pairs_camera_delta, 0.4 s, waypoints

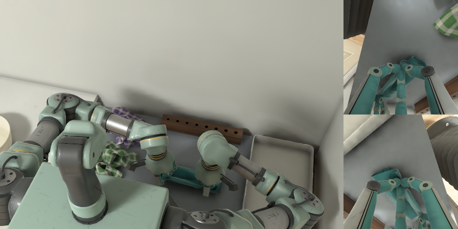R 117 233 1326, 1 60 80, -96 22 -16, 1, tips 0 -9 143, 7 4 143, -7 4 143. L -27 203 1351, 10 59 80, -71 -52 47, 0, tips 0 9 143, 6 -5 143, -3 -1 141. Camera 1205, 0 -65 -76

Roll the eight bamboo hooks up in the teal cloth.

R: position x=+0 y=+9 z=+12 rotation rx=+1.5 ry=+0.5 rz=-0.4 grip=+15 thumb thumb_x=+0 thumb_y=+19 thumb_z=-12 index index_x=-25 index_y=-14 index_z=-20 middle middle_x=+23 middle_y=-13 middle_z=-19 | L: position x=+0 y=+9 z=+11 rotation rx=+2.3 ry=+0.0 rz=-0.8 grip=+17 thumb thumb_x=+0 thumb_y=-18 thumb_z=-11 index index_x=-24 index_y=+15 index_z=-20 middle middle_x=+20 middle_y=+11 middle_z=-17
